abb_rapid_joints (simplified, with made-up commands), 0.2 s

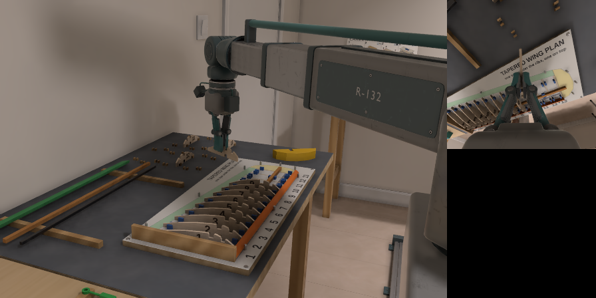R joints 42 91 129 128 0 -91 -15, 581 -480 84, 0 0 -100, -46 -89 0, 3. Torso joints 659. Camera 171 502 397, 36 -89 -29, -92 -39 2
MoveAbsJ [42.2,91.0,128.9,127.6,0.1,-91.0,-15.1], v10, fine, tool0;
g_MoveTo 3.2;
Set_torso [659.4];

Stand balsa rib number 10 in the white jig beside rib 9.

MoveAbsJ [43.5,91.0,109.6,108.3,0.1,-91.1,-29.4], v400, fine, tool0;
g_MoveTo 0.0;
